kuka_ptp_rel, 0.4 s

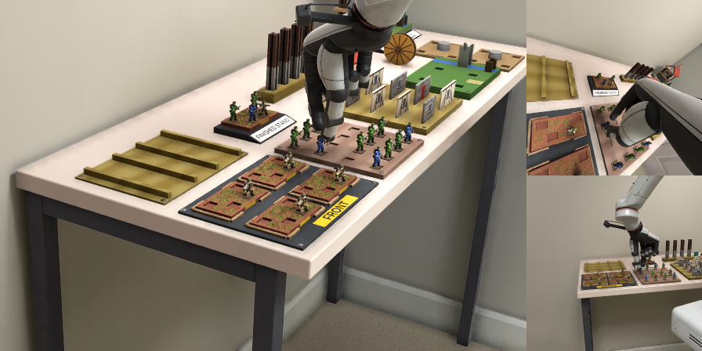R joints -19 18 118 -70 59 101, 586 34 55, 1 -5 -100, 50 -86 5, 4, tips 21 48 176, 22 85 178, 9 62 105, -14 57 94, -30 56 85. Torso joints 464. Camera 427 1264 501, 18 -90 -40, -98 -22 5

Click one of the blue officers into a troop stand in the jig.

PTP_REL {A1 0.01, A2 1.70, A3 0.32, A4 -0.97, A5 -1.40, A6 2.59}
GRIP(0.0)
SET_thumb({thumb_x 0.0, thumb_y 4.2, thumb_z 0.0})
SET_index({index_x 0.1, index_y -5.0, index_z 0.0})
